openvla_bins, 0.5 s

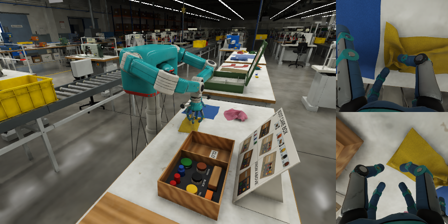R 168 49 1088, 1 90 43, 44 -39 81, 46, tips 0 -29 123, 29 0 123, 0 30 123, -29 0 123. L 204 -16 1282, 1 90 43, 50 37 -78, 27, tips 0 24 122, 92 0 112, 0 -16 121, -93 0 111. Base. Camera 616, -1 -90 -43

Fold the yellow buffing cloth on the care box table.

128 128 128 128 128 128 92 128 128 128 128 128 128 128 128 128 128 128 128 127 136 130 129 164 146 64 128 129 130 128 128 127 128 121 131 128 128 128 128 128 128
